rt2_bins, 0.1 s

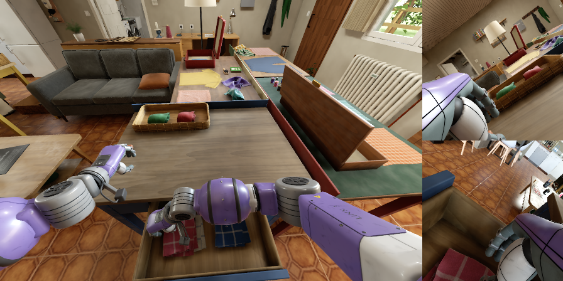R 307 148 729, 0 -5 -100, 0 100 -5, 30, tips 15 25 124, 24 69 126, 6 70 125, -10 40 66. L 483 248 931, 50 -1 -87, -87 0 -50, 26, tips 15 -26 124, 21 -68 125, 4 -68 125, -13 -68 122. Base. Head -5 45. Camera 162 -7 1330, 70 -6 -71, -9 -100 0

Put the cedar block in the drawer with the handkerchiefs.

0 127 128 136 130 128 127 177 128 128 128 128 128 128 128 128 128 128 128 128 128 128 128 128 128 128 185 128 128 128 128 128 128 128 128 128 128 128 128 128 128 128 128 128
